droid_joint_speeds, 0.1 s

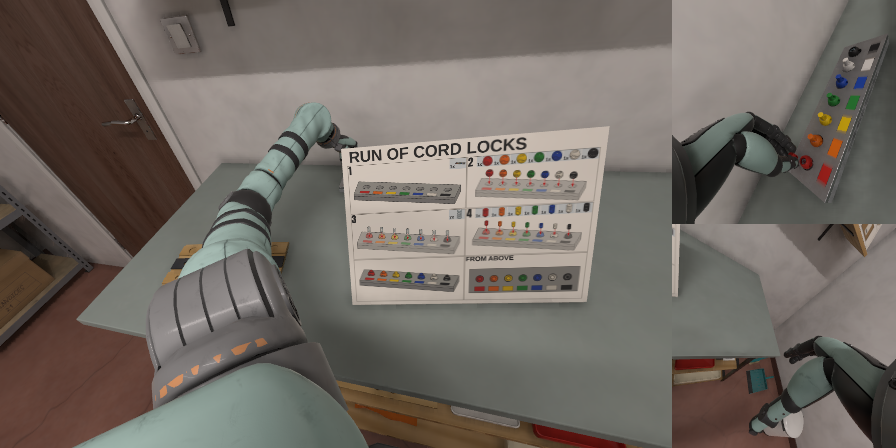R joints 104 82 -65 132 -129 103 -136, 429 -185 278, -1 0 -100, 100 0 -1, 81, tips 13 -10 103, 18 89 104, 3 90 105. L joints 12 67 27 62 84 -79 11, 424 722 64, 0 0 -100, -92 -38 0, 3, tips 13 -32 105, 20 -48 105, 6 -47 105. Torso joints 227. Base. Head 62 39. Camera 107 77 517, 26 68 -68, 88 -46 -13

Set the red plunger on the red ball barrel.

[0.01, 0.00, 0.00, 0.00, 0.00, 0.01, 0.00, 0.00, 0.000, 0.000, 0.000, 0.000, 0.000, 0.000, 0.000, 0.000, 0.000, -0.01, -0.04, -0.01, 0.00, -0.04, 0.05, -0.03, 0.99, 0.000, 0.000, 0.000, 0.000, 0.000, 0.000, 0.000, 0.000, 0.000, 0.000, 0.000, 0.000, 0.00, 0.00, 0.00]
